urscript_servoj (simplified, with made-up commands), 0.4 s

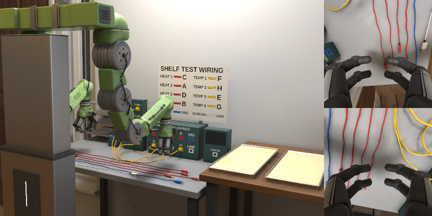R joints 3 5 14 94 120 147 99, 483 -225 867, 1 -2 -100, 95 31 0, 27, tips 18 -21 130, 18 22 131, -18 22 131, -18 -22 131. L joints 10 -15 55 74 124 140 101, 483 281 924, 8 6 -99, -97 24 -7, 28, tips 18 22 130, 18 -21 131, -18 -22 131, -18 22 131. Torso joints 764. Base. Camera -1042 -1033 1351, 87 47 -14, 48 -88 1
right: servoj([0.0546, 0.0929, 0.2403, 1.6323, 2.0861, 2.5587, 1.7271])
right: rq_move(200)
right: set_thumb([0.018, -0.021, 0.130])
right: set_index([0.018, 0.022, 0.131])
right: set_middle([-0.018, 0.022, 0.131])
right: set_ring([-0.018, -0.022, 0.131])
left: servoj([0.1792, -0.2594, 0.9561, 1.3003, 2.1569, 2.4427, 1.7608])
left: rq_move(199)
left: set_thumb([0.018, 0.022, 0.130])
left: set_index([0.018, -0.021, 0.131])
left: set_middle([-0.018, -0.022, 0.131])
left: set_ring([-0.018, 0.022, 0.131])
set_torso([0.764])
set_base([0.000, 0.000, 0.0000])

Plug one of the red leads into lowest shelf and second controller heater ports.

right: servoj([0.1524, 0.0676, 0.1906, 1.6030, 2.2484, 2.3700, 2.0792])
right: rq_move(199)
right: set_thumb([0.019, -0.021, 0.131])
right: set_middle([-0.018, 0.021, 0.131])
right: set_ring([-0.018, -0.021, 0.131])
left: servoj([0.2488, -0.1306, 0.6967, 1.2016, 2.3681, 2.1942, 2.0931])
left: rq_move(200)
left: set_thumb([0.018, 0.021, 0.131])
left: set_middle([-0.018, -0.021, 0.131])
left: set_ring([-0.018, 0.021, 0.131])
set_torso([0.766])
